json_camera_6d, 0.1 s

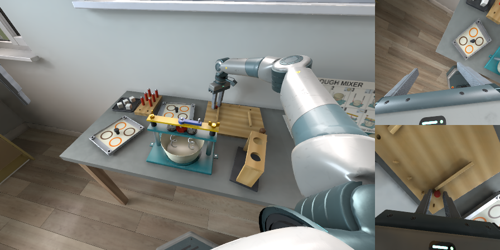R 187 -124 898, 0 72 70, -85 37 -38, 36. L -592 -62 428, 0 72 70, 93 -26 27, 128. Base. Head -22 44. Camera 566, 0 -72 -70
{"right": {"position": [0.187, -0.124, 0.898], "rotation": [0.529, 0.594, -0.606, -0.849, 0.368, -0.381], "gripper": 0.036}, "left": {"position": [-0.592, -0.062, 0.428], "rotation": [-0.376, -0.645, 0.665, 0.927, -0.260, 0.271], "gripper": 0.128}, "base": [0.000, 0.000, 0.000], "head": [-0.384, 0.767]}

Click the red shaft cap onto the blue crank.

{"right": {"position": [0.188, -0.124, 0.899], "rotation": [0.529, 0.594, -0.606, -0.849, 0.367, -0.380], "gripper": 0.010}, "left": {"position": [-0.592, -0.062, 0.428], "rotation": [-0.376, -0.645, 0.666, 0.927, -0.261, 0.270], "gripper": 0.128}, "base": [0.000, 0.000, 0.000], "head": [-0.381, 0.767]}
